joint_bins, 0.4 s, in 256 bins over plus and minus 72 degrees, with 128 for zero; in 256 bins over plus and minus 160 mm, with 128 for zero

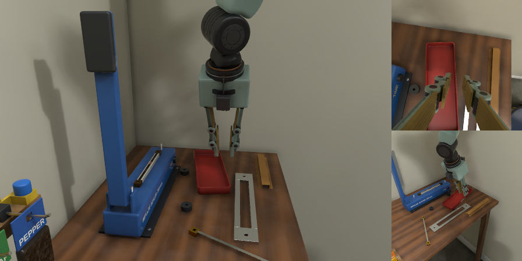R joints 18 46 110 -48 26 -64, 721 -347 81, -1 -35 -94, -100 0 1, 30. Torso joints 160. Camera 692 451 400, 13 -94 -32, -99 -14 1

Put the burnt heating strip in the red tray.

121 133 109 142 142 117 43 128
